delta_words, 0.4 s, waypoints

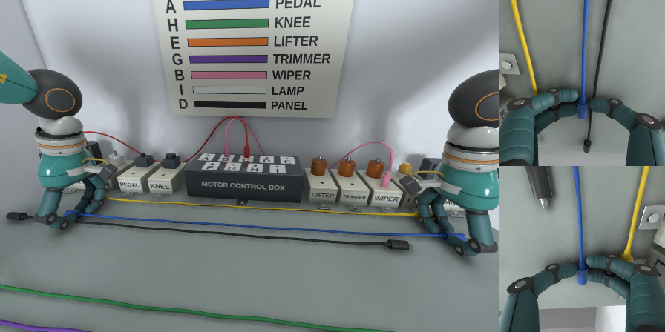R 341 263 264, 17 99 -1, 10 -1 100, 12, tips 0 -15 130, 12 14 130, -12 14 131. L -339 262 324, -17 98 1, -9 0 -100, 15, tips 0 19 128, 12 -13 130, -12 -14 131. Base. Head -7 25. Camera 1064, 0 42 91, 100 0 0

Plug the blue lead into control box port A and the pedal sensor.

R right 1 down 1 near 1 tipaway 0 open 1t500498500i500494501m500501501 L down 1 tipaway 0 close 6t500501501i500508500m500508500 B500500500 E501500
